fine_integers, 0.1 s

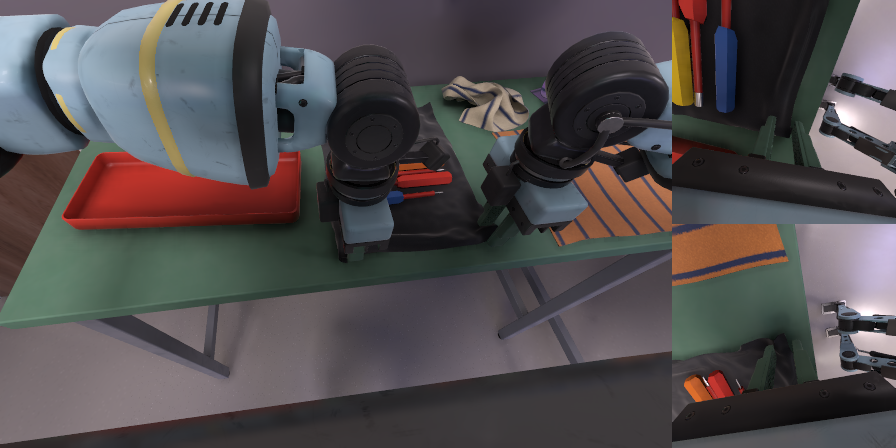R 416 -256 26, -1 -1 -100, -100 -1 1, 24. L 417 -58 26, 0 1 -100, -100 -1 0, 24. Base. Head -7 56. Camera 214 -9 381, 55 -7 -83, -12 -99 0
41589,-25633,2583,22226,-22073,-16,2406,41683,-5751,2640,-22294,22054,131,2394,0,0,0,-1211,9791

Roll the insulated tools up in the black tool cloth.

41729,-25767,1728,22223,-22081,-21,2406,41681,-5748,1790,-22283,22052,100,2394,6,1,0,-1206,9789
